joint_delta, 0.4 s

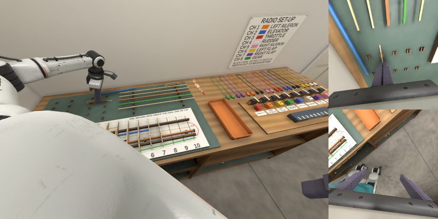R joints 131 60 -97 129 -56 98 -109, 297 -225 269, 0 0 -100, 0 -100 0, 128. L joints 55 86 -69 81 75 -90 -48, 313 658 32, -25 24 -94, -69 -72 0, 2. Torso joints 397. Base. Head 34 49. Camera 135 44 503, 55 37 -75, 56 -83 0

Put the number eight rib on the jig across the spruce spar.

L545513549532500399517498 B500500500
